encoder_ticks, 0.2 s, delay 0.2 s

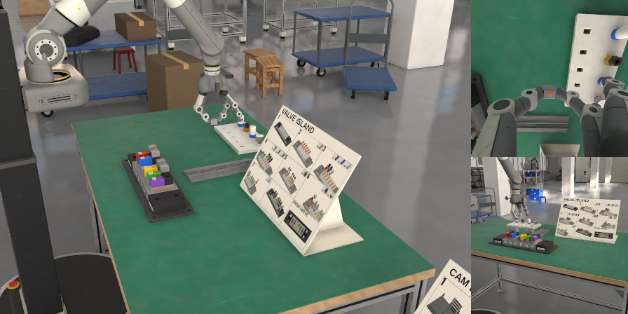R joints 8 43 -3 101 -8 42 -16, 608 -95 118, 0 0 -100, 99 -12 0, 19, tips 0 -22 175, 30 104 172, 0 20 177, -30 97 175. Torso joints 865. Base. Camera -183 -1741 809, 43 80 -42, 88 -47 0
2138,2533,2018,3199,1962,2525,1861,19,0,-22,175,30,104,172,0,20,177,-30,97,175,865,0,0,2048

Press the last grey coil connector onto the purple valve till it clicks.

2268,2457,2020,3321,1968,2476,1750,4,0,6,161,30,95,176,0,-22,154,-30,95,176,865,0,0,2048
